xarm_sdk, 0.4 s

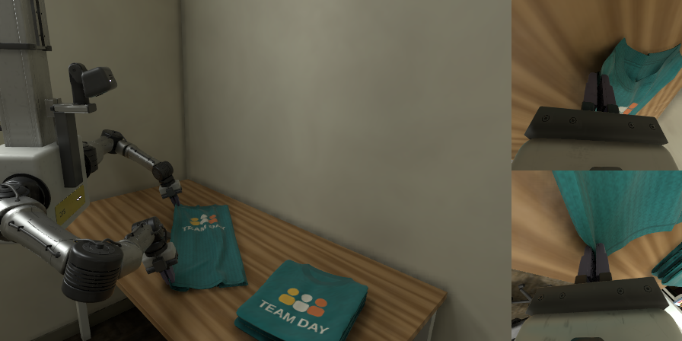R 424 -139 43, 32 4 -95, 94 11 33, 4. L 352 470 43, 32 4 -95, 94 11 33, 5. Base. Camera 617 -1096 690, 7 95 -29, 100 -6 3
right.set_servo_cartesian([424.0, -138.8, 43.1, 161.0, 0.1, 96.6])
right.set_gripper_position(39)
left.set_servo_cartesian([352.1, 469.8, 43.0, 161.0, 0.0, 96.8])
left.set_gripper_position(46)
base.move(0.0, 0.0, 0.0)

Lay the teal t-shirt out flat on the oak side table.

right.set_servo_cartesian([407.3, -141.3, 28.1, 161.0, 0.1, 96.5])
right.set_gripper_position(55)
left.set_servo_cartesian([335.3, 467.5, 28.1, 160.9, 0.1, 96.8])
left.set_gripper_position(0)
base.move(-0.2, -0.2, 0.0)
